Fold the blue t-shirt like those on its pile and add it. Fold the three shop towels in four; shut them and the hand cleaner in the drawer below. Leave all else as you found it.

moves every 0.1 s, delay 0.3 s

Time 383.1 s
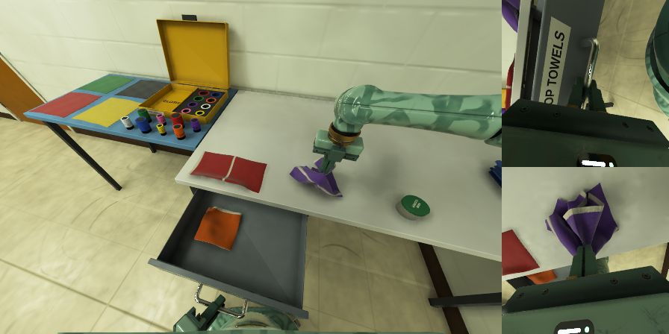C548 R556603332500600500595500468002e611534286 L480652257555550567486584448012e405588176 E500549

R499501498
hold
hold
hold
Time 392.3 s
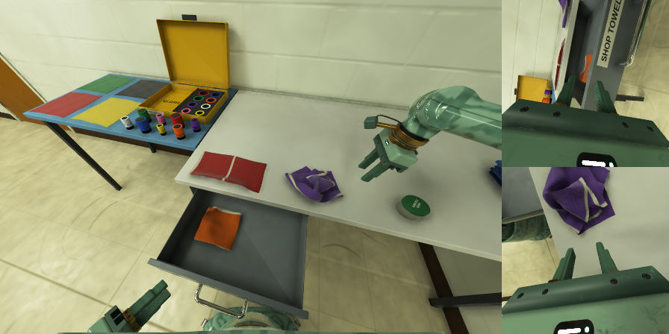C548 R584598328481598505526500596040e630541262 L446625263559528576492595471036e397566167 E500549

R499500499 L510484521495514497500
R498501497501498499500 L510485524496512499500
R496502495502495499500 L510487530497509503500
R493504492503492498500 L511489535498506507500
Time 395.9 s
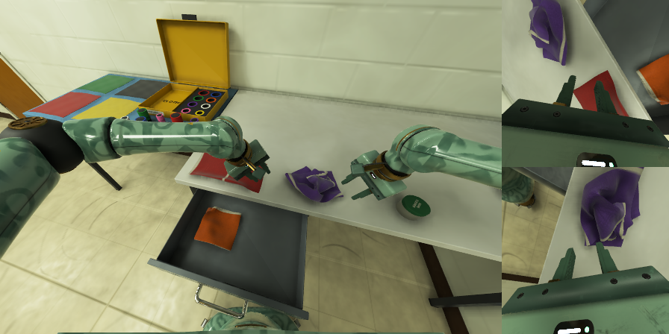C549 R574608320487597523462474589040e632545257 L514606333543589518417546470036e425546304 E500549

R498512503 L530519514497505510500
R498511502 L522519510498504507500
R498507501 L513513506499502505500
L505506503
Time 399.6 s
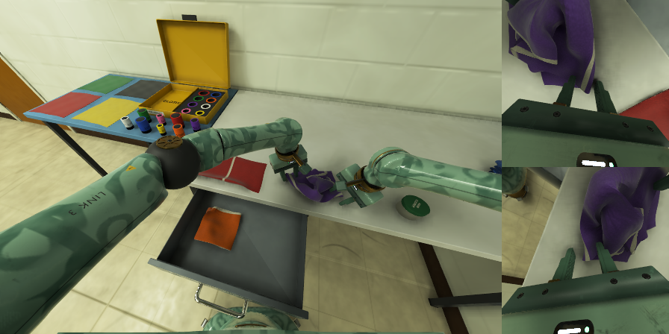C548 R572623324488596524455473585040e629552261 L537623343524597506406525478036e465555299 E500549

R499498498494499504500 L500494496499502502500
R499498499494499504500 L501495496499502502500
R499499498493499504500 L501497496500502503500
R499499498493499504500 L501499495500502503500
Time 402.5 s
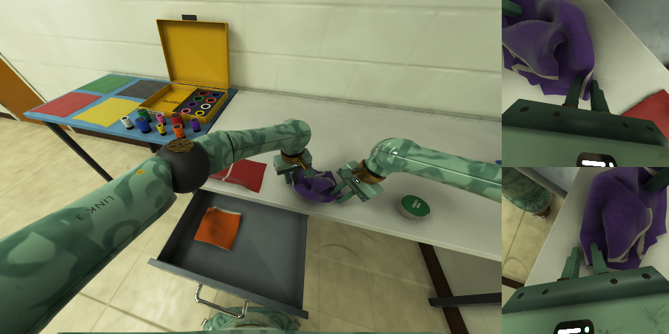C548 R571624323474596503455485588021e627553265 L538624339517599503403517484019e470555297 E500549

hold
L500500500500500500503
hold
hold
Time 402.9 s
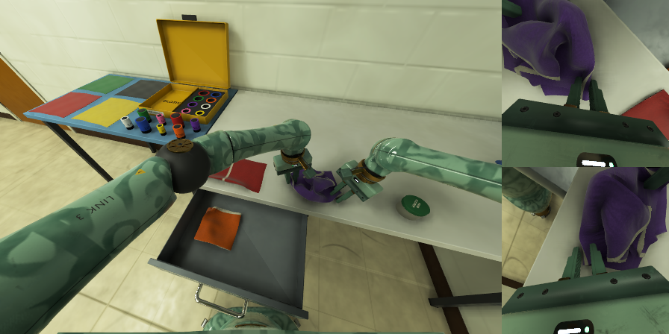C548 R571624323474596503455485588018e627553265 L538624339517599503403517484015e470555297 E500549

hold
hold
hold
R500500500500500500497 L500499500500500500496
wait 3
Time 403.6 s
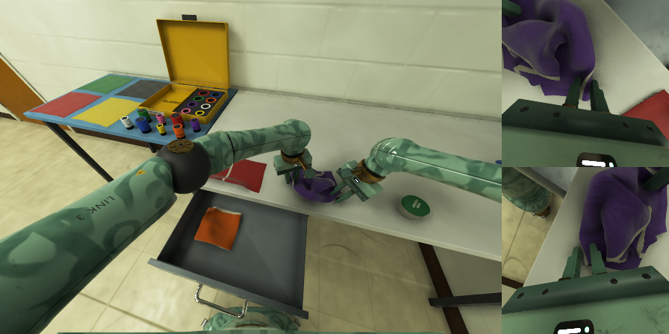C548 R571624323474596503455485588018e627553265 L538624339517599503403517484018e471555297 E500549

R499499499500500500496 L499500499501500500495
hold
L499499500500500500500
L500499500
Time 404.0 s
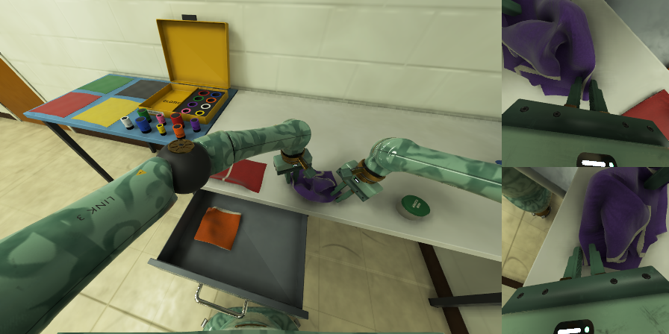C548 R571624323474596503455485588011e627553265 L538624339517599503403517484014e470555297 E500549

R500500500500500500497 L501500499500500500493
R500500500500500500504 L500500499500500500493
L500500499500500500505
R500499499500500500503
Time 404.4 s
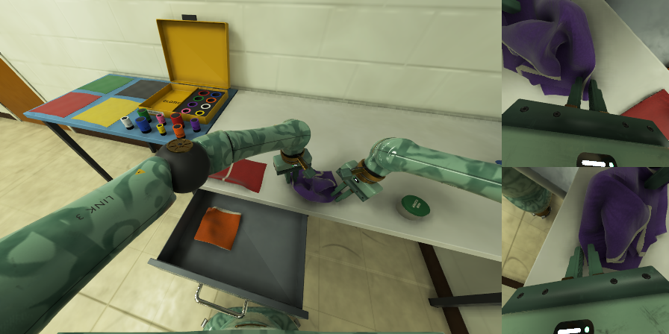C548 R571624323474596503455485588007e627553265 L538624339517599503403517484004e470555297 E500549

hold
L499499500500500500497
R500500500
L500499500500500500505
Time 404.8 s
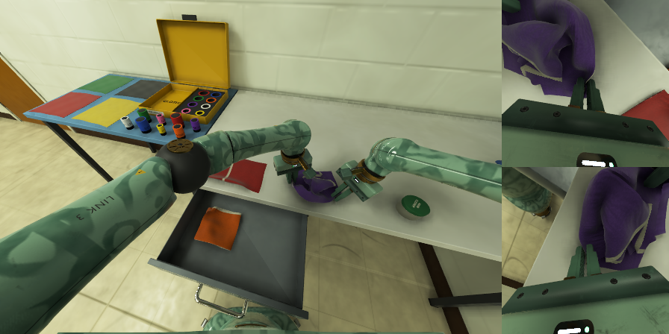C548 R571624323474596503455485588007e627553265 L538624339517599503403517484008e470555297 E500549

hold
L500500499
hold
hold
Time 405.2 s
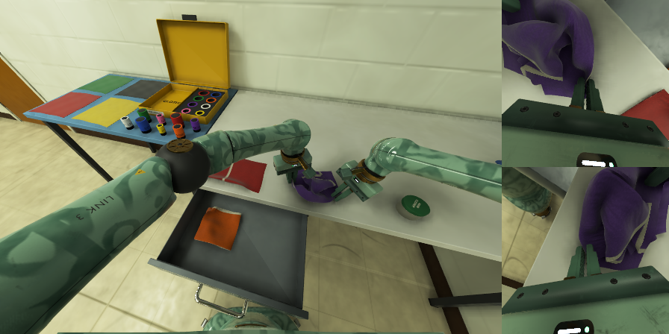C548 R571624323474596503455485588007e627553265 L538624339517599503403517484006e471555297 E500549

hold
R500499500500500500495 L500499500500500500495
hold
R500500499
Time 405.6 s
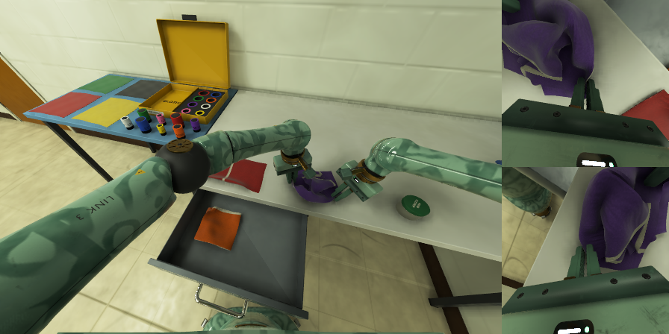C548 R571624323474596503455485588007e627553265 L538624339517599503403517484006e470555297 E500549

L500500499
hold
hold
hold
hold
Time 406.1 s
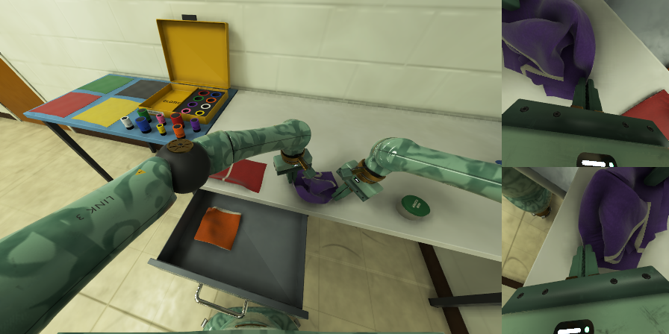C548 R571624323474596503455485588003e627553265 L538624339517599503403517484003e470555297 E500549

R501498500500502500500 L499497500500497500500
R502496500500504499500 L498495500500494500500
R503493500500506499500 L497492500499491500500
R504491500500508498500 L497491500499489499500
R505489500500509498500 L496489500499487499500
R505489500501509498500 L496489500499487499500
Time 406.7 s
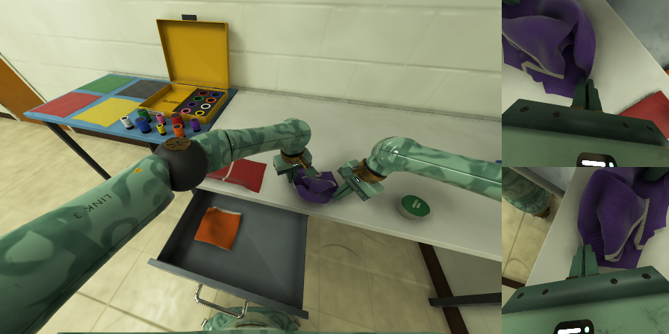C549 R572623323475597504460485590003e627552264 L537623339517599504404517477003e469554298 E500549

R505489501500509498500 L496489500499487500500
R505490500500509498500 L496489500499487500500
R505490500500509499500 L496490500499486500500
R505490500500509499500 L496490500499487499500
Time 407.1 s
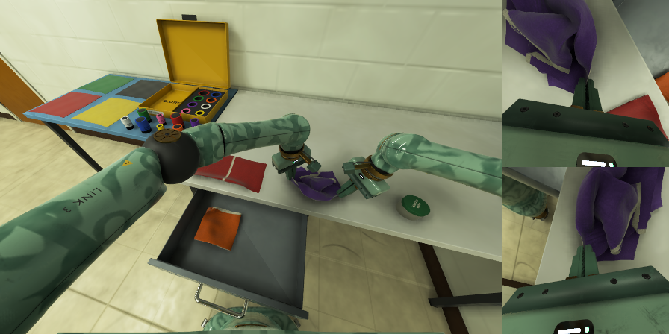C548 R574618323478597508471486595003e629550263 L536618340517598506410518459003e465551300 E500549

R505489501500509498500 L496489500499487499500
R504489501500509498500 L496488500499487500500
R503488502500509498500 L496488502499487500500
R503487503500509498500 L497487503499487499500e498487502
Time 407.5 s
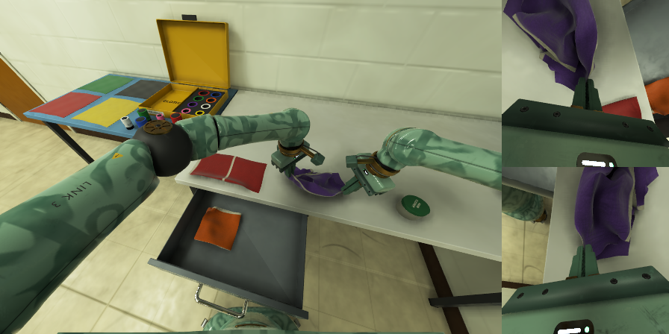C548 R576614324481598510484486598003e630548261 L534614340516598507420518443003e462548301 E500549

R503486504501509498500 L496487503499486499500
R503487504500509498500 L496486503499487500500
R503487504500509498500 L496486503499487500500
R503487504500509498500 L497487503499487499500
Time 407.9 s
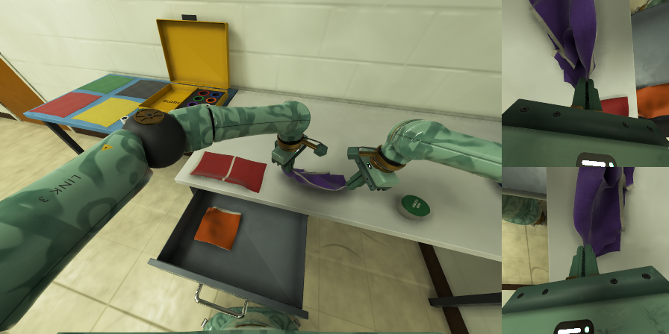C549 R578609325486598513496486599003e630546261 L533609341515598509433517428003e461543302 E500549

R503487504501509498500 L496487503499487499500
R502487504500509498500 L496486503499487500500
R503485505501508499500 L497484504500488500500
R504482506501507499500 L498482505500489499500
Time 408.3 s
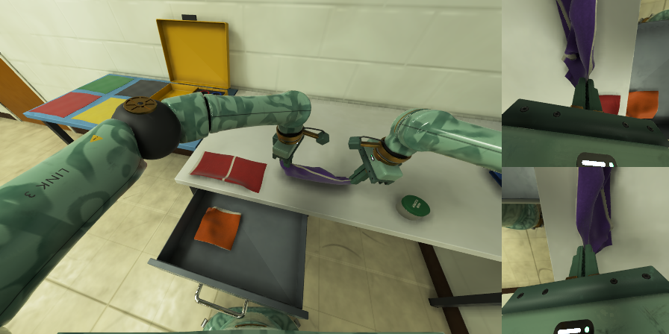C549 R579604327490598515509486599003e630544262 L531604342514598510448516416003e460539302 E500549

R504479508502506498500 L499479506501491499500
R503477508502506498500 L499476508501492499500
R503476509502505498500 L500475508502493499500
R504476508502505498500 L500477507502493499500
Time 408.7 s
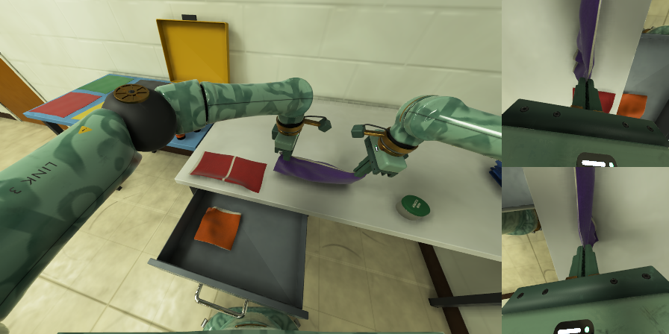C548 R580597329494598517519484597003e629541264 L530597345513598513462517409003e460534302 E500549

R503480507502504498500 L500481506502494499500
R502486505502503499500 L499486504501495499500
R501493503 L499492502
R501497501 L499496501
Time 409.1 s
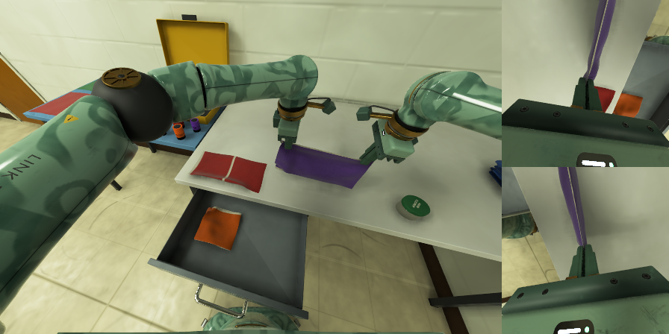C548 R582588333497598521525481595003e628538265 L530588348513598516471519406003e461530302 E500549

hold
hold
hold
hold
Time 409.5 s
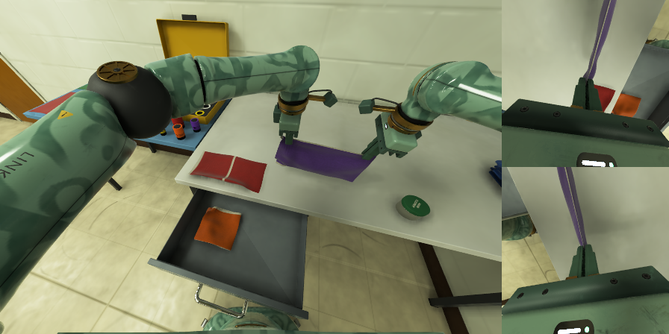C549 R582586334497598522526480594003e628538265 L530586348513598517473520406003e461529301 E500549

hold
hold
hold
hold
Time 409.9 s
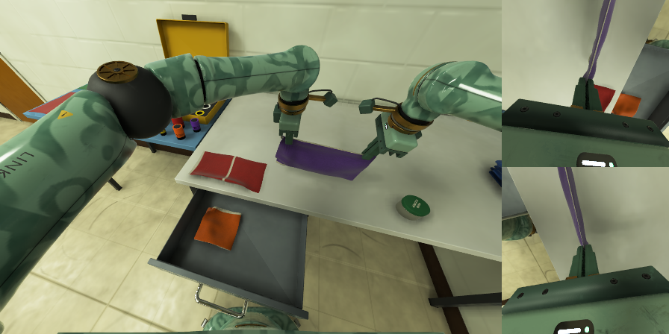C549 R582586334498598522526480594003e628538265 L530586348513598517473520406003e461529301 E500549

hold
hold
hold
hold
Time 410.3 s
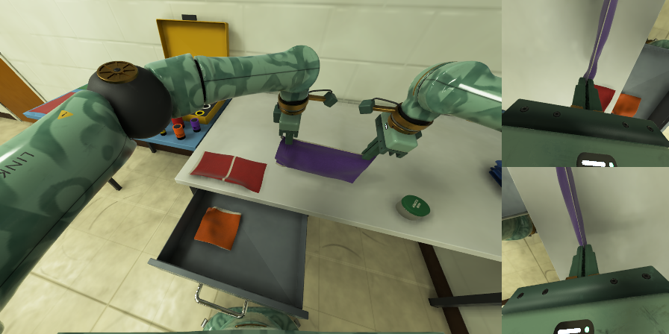C549 R582586334498598522526480594003e628538265 L530586348513598517473520406003e461529301 E500549

hold
R503496520505501498500 L503497520506500499500e510500497
R505494534509501497500 L505494534510500498500
R499496511505500498500 L500495512505500498500
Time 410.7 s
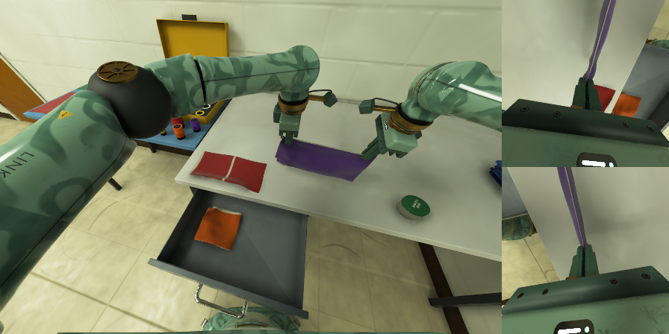C549 R582586334498598522526480594003e628538265 L530586348513598517473520406003e461529301 E500549

R492498478499500500500 L493498479499499500500
R492498473 L491498473
R497499490 L496499489
R505501518502500500500e495498508 L505500518501500500500
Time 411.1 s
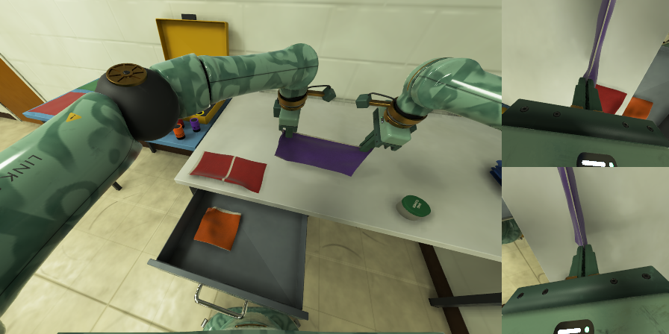C549 R582585337500596527526474593003e627538266 L530584352515596523474526407003e460527301 E500549

R510500535504500499500 L510500535504500499500
R508499527504500499500 L508499527
R503498510 L503498511503500499500
hold
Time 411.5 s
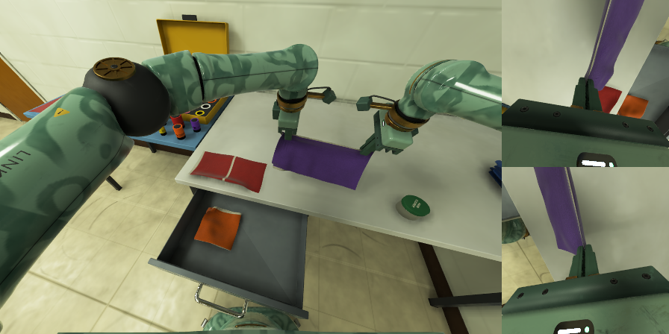C549 R583585342500596528526473592003e626537268 L531584356515596524474527407003e464529300 E500549

hold
hold
hold
hold
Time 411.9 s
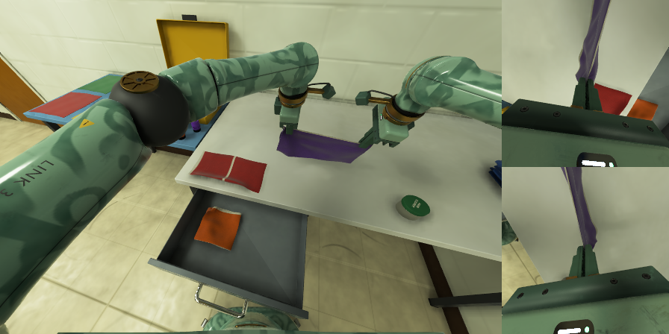C548 R584584345500595531526470592003e626538269 L532584359516595526474529408003e467531300 E500549

hold
hold
hold
hold
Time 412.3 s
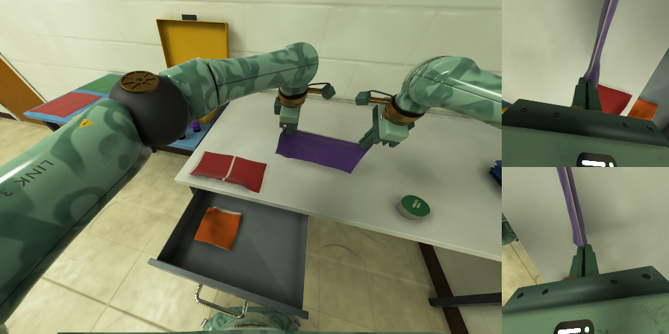C548 R584584344500595530526471592003e626538269 L532584359516595526474529408003e467531300 E500549

hold
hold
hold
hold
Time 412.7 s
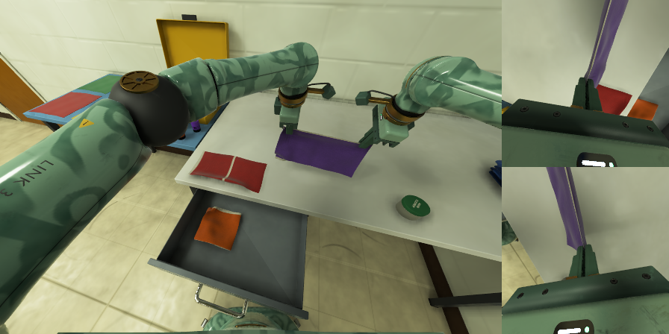C549 R584584344500595530526471592003e626538269 L532584359516595526474529408003e467531300 E500549

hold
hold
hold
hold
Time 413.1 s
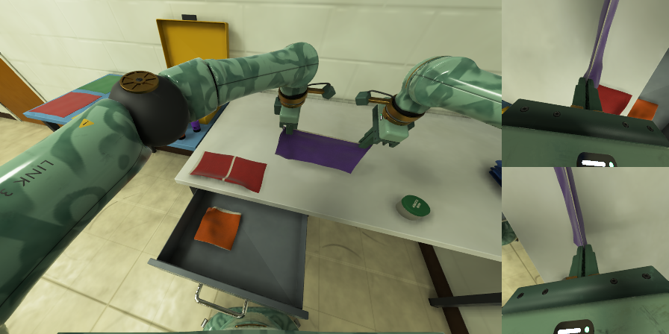C549 R584584344500595530526471592003e626538269 L532584359516595526474529408003e467531300 E500549

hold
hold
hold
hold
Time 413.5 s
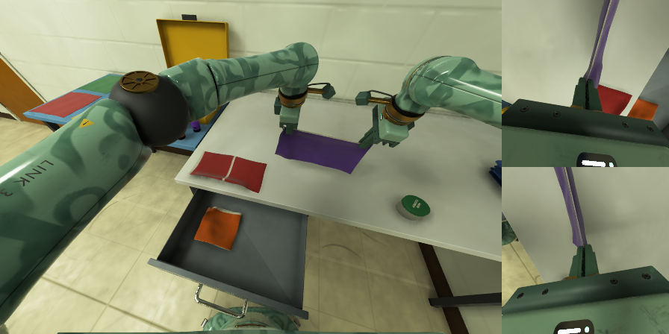C549 R584584344500595530526471592003e626538269 L532584359516595526474529408003e467531300 E500549

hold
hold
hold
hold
